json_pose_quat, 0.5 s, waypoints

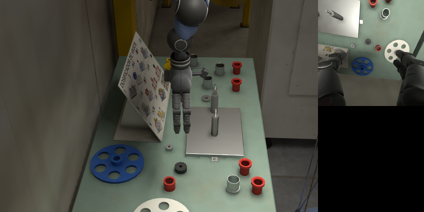R 716 122 1109, -1 0 -100, 0 100 0, 136, tips 0 -80 177, 15 79 179, -15 79 179. Base. Camera 762 1292 2009, 2 -80 -60, -100 0 -3
{"arm": {"position": [0.716, 0.122, 1.109], "rotation": [0.003, 0.000, -1.000, -0.001], "gripper": 0.136, "thumb": [0.000, -0.080, 0.177], "index": [0.015, 0.079, 0.179], "middle": [-0.015, 0.079, 0.179]}, "base": [0.000, 0.000, 0.000]}

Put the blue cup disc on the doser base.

{"arm": {"position": [0.804, 0.098, 1.042], "rotation": [0.004, -0.004, -1.000, -0.001], "gripper": 0.103, "thumb": [0.000, -0.067, 0.177], "index": [0.015, 0.056, 0.178], "middle": [-0.015, 0.056, 0.178]}}
